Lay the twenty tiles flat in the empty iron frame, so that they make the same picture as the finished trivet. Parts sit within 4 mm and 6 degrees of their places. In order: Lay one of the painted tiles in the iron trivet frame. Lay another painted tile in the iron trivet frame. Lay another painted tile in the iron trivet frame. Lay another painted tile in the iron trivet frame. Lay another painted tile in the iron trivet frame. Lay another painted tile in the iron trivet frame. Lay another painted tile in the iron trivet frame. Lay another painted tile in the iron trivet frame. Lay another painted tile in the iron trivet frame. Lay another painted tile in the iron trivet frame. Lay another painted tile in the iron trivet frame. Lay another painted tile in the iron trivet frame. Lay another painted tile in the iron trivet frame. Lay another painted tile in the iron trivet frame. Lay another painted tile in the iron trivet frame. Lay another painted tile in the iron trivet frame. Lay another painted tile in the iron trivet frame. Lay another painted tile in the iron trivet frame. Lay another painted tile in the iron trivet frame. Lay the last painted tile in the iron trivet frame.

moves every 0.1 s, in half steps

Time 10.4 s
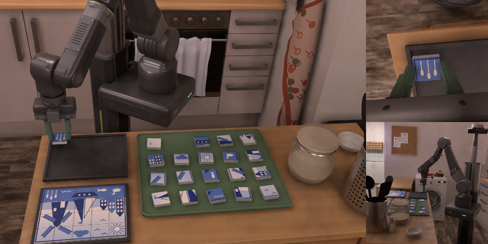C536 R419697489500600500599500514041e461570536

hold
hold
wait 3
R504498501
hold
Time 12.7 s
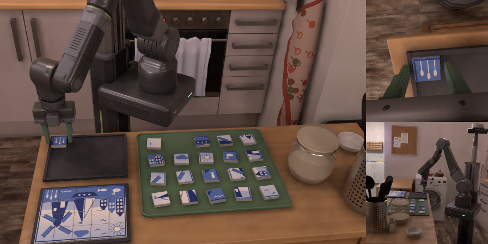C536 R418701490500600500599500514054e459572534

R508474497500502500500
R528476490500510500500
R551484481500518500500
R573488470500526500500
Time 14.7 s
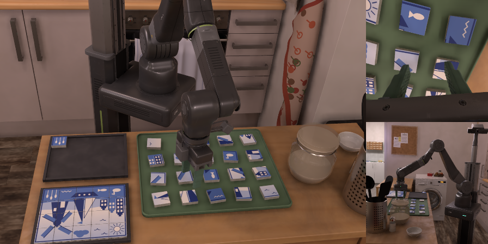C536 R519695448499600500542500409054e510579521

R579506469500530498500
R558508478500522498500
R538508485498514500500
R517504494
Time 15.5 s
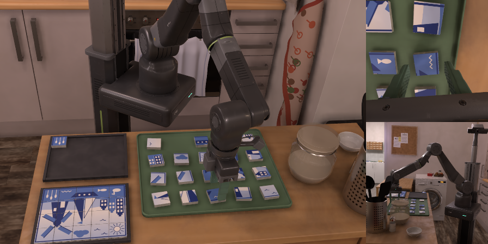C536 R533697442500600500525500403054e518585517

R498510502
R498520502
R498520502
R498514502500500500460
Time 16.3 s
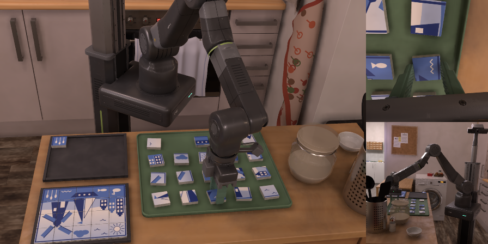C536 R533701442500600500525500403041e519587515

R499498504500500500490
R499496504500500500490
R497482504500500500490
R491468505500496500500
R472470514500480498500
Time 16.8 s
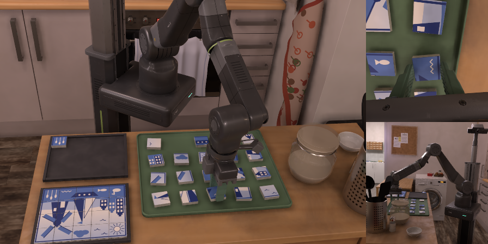C536 R533698442499600500526500404041e518585517

R450480525500460498500
R428484536500440500500
R411488544500426502500
R398490550500416500500
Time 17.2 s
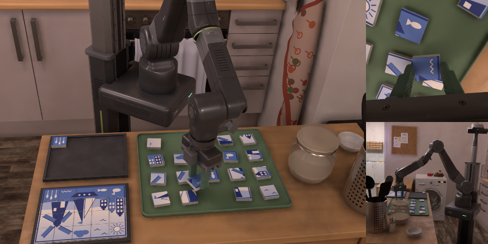C536 R518695449500600500564500423041e510578522

R391492553500408500500
R389492555500406502500
R389494555500406502500
R389494555500406500500
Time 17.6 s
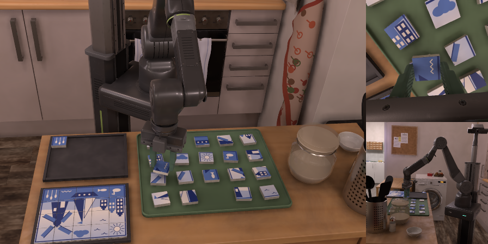C536 R493694461500600499599500483041e498571528

R389496555500404502500
R389498553500404502500
R389500553502406502500
R389502555502406502500
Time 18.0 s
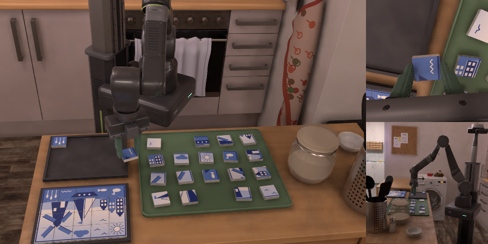C536 R469694472501600500585500552041e486568534

R389502555500404502500
R389504553500404502500
R394506551500406502500
R404506547500416502500
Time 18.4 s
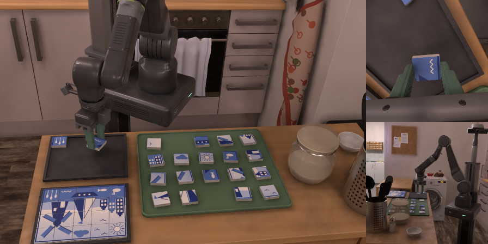C536 R444695483500600500529500596041e475566537

R417506541500430502500
R439510530500448502500
R461512519502464500500
R483506508502482500500
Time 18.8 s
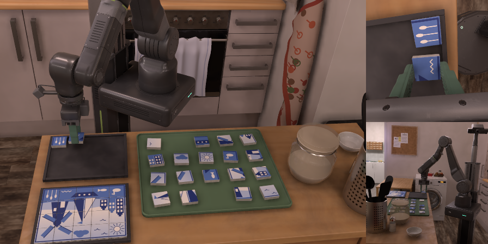C536 R430697490500600500488500599041e467568538

hold
R502498500
hold
R502500502
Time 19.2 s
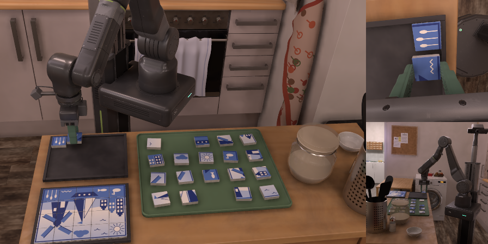C536 R429697490500600500486500599041e467568537

R500506502
R497512504
R497514506
R497512508
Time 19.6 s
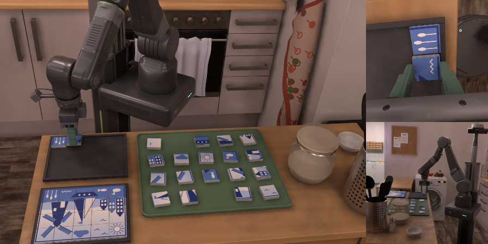C536 R428700491500600500486500599041e465569536

R497508506
R497506504500500500513
hold
hold
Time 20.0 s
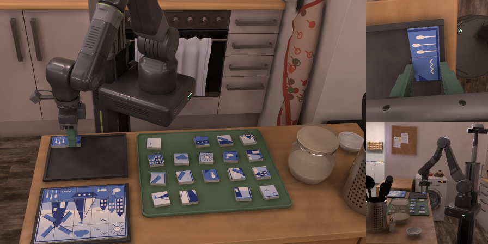C536 R428701491500600500486500599041e465569535

hold
hold
hold
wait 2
R504486501
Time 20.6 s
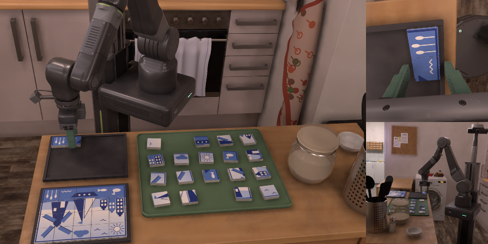C536 R428700492500600500486500599054e465569536

R510476501
R530476504498510500500
R554482506500524500500
R578486505500536500500
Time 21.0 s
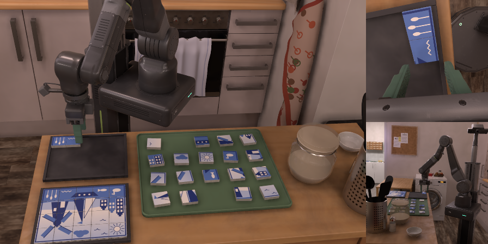C536 R436696492500600500499500600054e469566540

R596490506500544500500
R610490508500550500500
R618492509500554500500
R620494509500556500500
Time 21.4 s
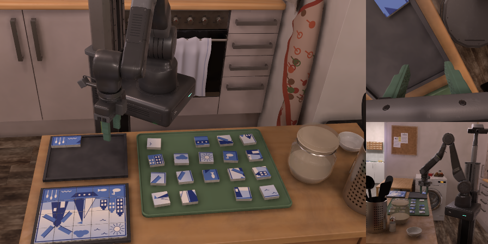C536 R460694494500600500537500593054e481562545

R620494507500556498500
R620496507500556498500
R620498509500556498500
R620500507500554498500
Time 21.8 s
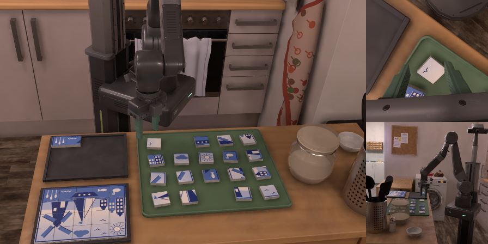C536 R490694496500600500575500566054e495560550

R622500507500554498500
R622502509500556500500
R618504509498556500500
R606506507498550498500
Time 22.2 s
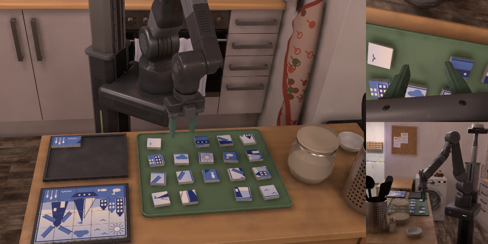C536 R512695497499600499594501535054e503561551

R590508507500542498500
R566510503500530498500
R542510502500520498500
R520506503500510498500
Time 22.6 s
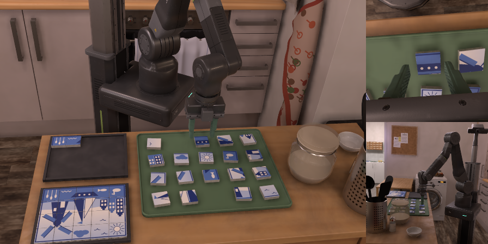C536 R525697498499600500599501514054e510563550

R506502501
hold
hold
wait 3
R498498502
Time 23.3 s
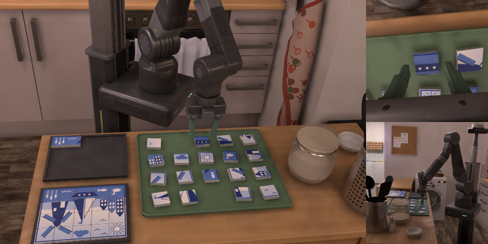C536 R525697498500600500599500514054e511563550

hold
hold
hold
R500512502
R500522502
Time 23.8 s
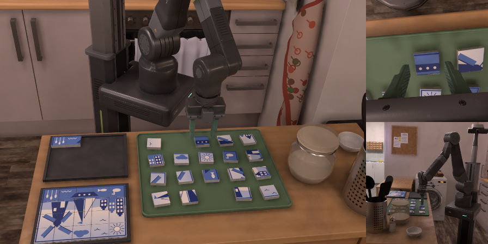C536 R525698498500600500599500514054e511563549

R500522502
R500516502500500500460
R500508502500500500460
R500500502500500500460
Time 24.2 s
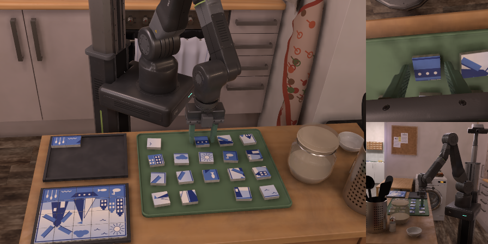C536 R525702498500600500599500514054e513565546

hold
R500498502500500500460
R500500502500500500490
R498496502500500500490
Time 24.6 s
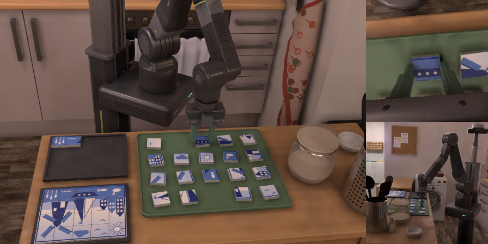C536 R525702498500600500599500514041e513565547

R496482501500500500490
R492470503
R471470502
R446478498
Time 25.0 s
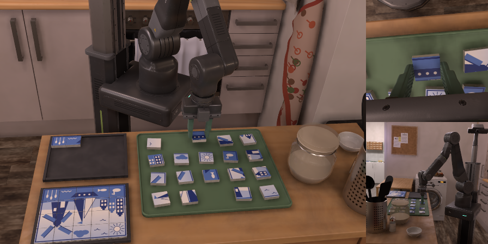C536 R521696498500600500599500514041e509563550

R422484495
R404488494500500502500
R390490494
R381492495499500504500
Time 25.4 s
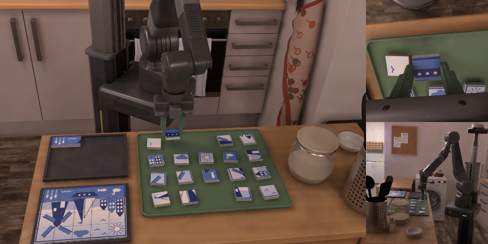C536 R499694496500600500599500514041e500561551

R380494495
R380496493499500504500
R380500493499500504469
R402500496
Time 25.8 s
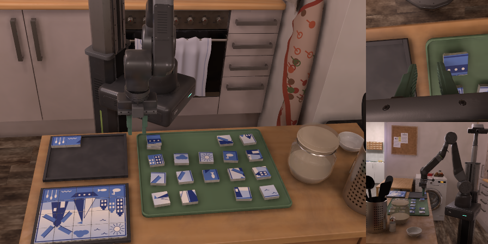C536 R473694494499600500599501514031e489561549

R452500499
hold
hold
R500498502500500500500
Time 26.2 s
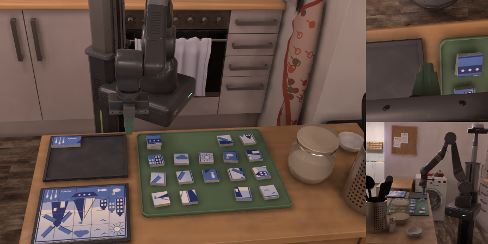C536 R469693494498600500599502514000e487561548

R504498501500500500540
R518496501500500500540
R540494502500498498540
R575494501500496498540
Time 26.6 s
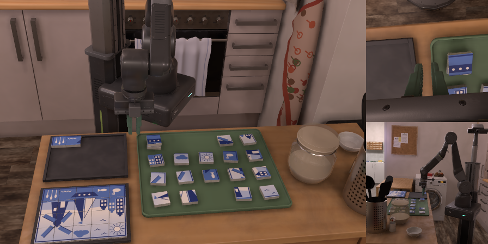C536 R476693494499600500599501515023e489561549

R591496499500494498540
R573500498498496498520
R542502500498498498500
R516502500
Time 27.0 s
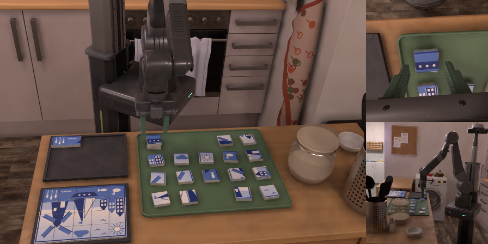C536 R489693494499600500598501518054e494560550

R504500501
hold
hold
R497516504
R497532504
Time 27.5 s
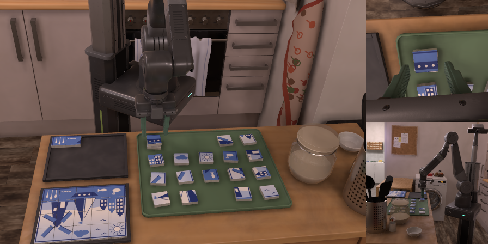C536 R489694494500600499598500518054e495561549

R497530504
R500518502500500500460
R500508502500500500460
R500502502500500500460
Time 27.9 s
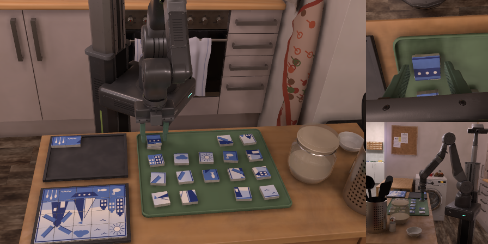C536 R488699494500600500598500518054e495563544

hold
R502498502500500500460
R502500502500500500490
R500496502500500500490
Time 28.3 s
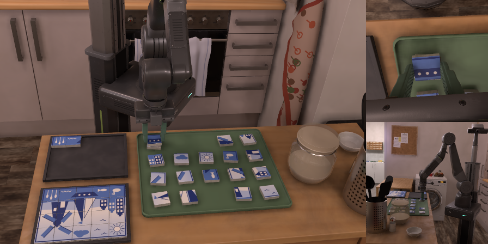C536 R489699494500600500598500518041e495563544

R497482504500500500490
R492470503
R470470500
R444476498500502502500
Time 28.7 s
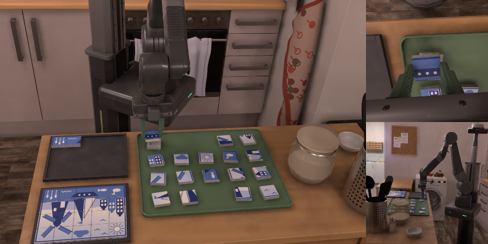C536 R485694494500600500598500518041e493561548

R417484498
R399490498499502504500
R383498497499504504500
R377504499499504504500
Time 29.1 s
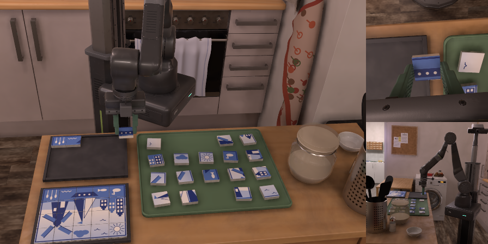C536 R464692493499600500599501516041e484561547

R385508498499502504500
R403512498499502506500
R431518500
R456520500
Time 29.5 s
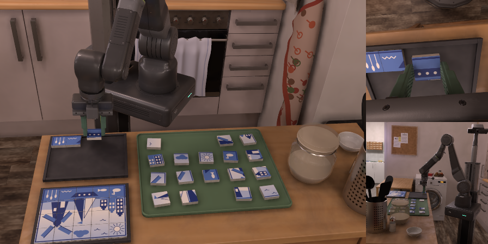C536 R443695492497600499599503514041e475564542

R478514499
hold
hold
hold
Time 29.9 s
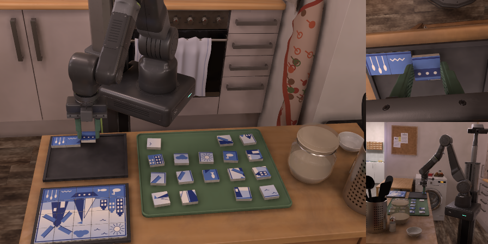C536 R440697492496600499599504514041e473565540

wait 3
R504498501
hold
hold
R502500502
hold
R500504502500502502500
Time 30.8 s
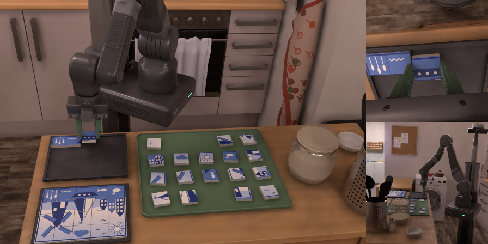C536 R440697492496600499599504514041e473565540

R499510504499502506500
R497514506499500508500
R495512505
R497508506499500504500
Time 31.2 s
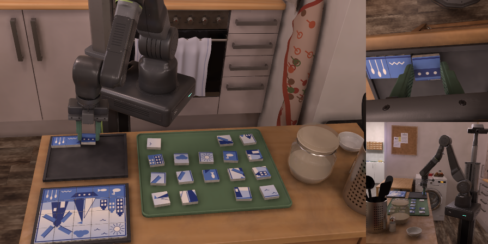C536 R439700493492600499599508514041e473566538

R497506504
R499504504500500500513
R499502504500500500500
hold
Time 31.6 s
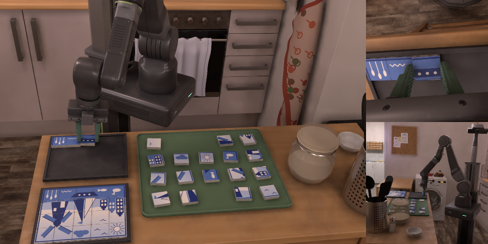C536 R439701493491600498599509513042e473566538

hold
hold
hold
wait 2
R504486501
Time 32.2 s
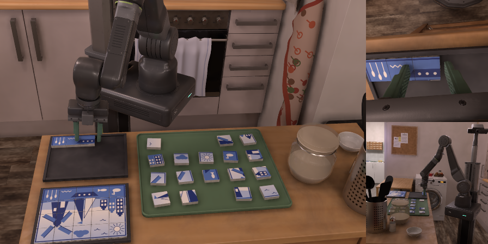C536 R439701493491600499599509513054e473566538

R510474497500502500500
R529476492498512500500
R551484485498524498500
R572488476498534498500
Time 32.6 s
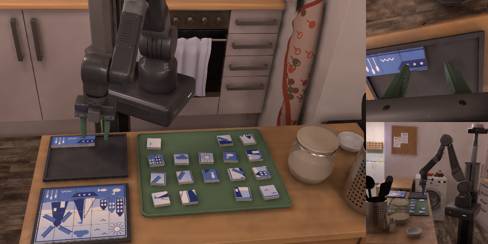C536 R447696490492600499600508501054e477564541

R589488468496542497500
R604490464497550495500
R610492463497554495500
R613494462497554495500
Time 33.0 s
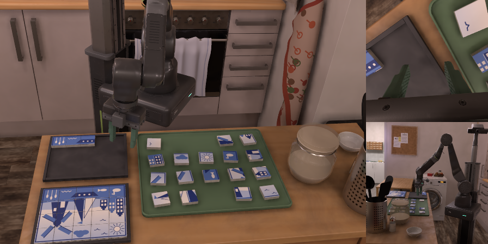C536 R472694481494600499591506459054e489565540

R613496462497556495500
R613498462497556495500
R612498464497556495500
R613500462497556495500
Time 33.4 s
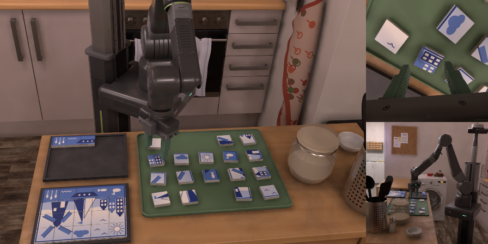C536 R494694474495600499569503428054e497566537

R613502462499554494500
R613504462499554494500
R611504461499554496500
R600504466499550496500
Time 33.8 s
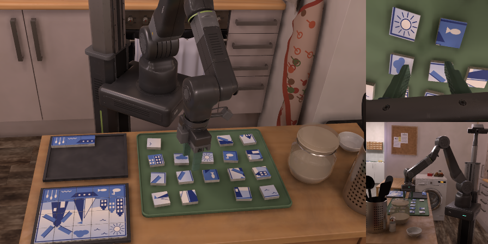C536 R521695464498600500531501405054e511572531

R583506471499542496500
R557510480499530496500
R538510487500520498500
R519506497500510498500
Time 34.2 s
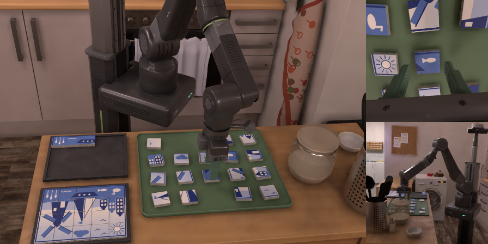C536 R531697461500600501515501401054e516576528

hold
hold
hold
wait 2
R498498502
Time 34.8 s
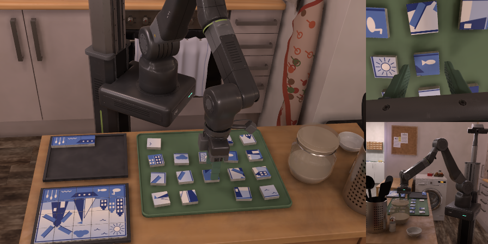C536 R531697461500600500514500401054e516576528

R495496503
hold
hold
hold
R500510502
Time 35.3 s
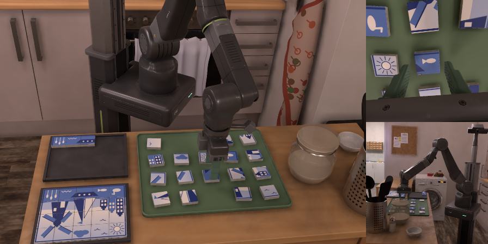C536 R530697461500600500514500401054e515576528

R500522502
R500522502
R500514502500498500460
R500506502498498500460
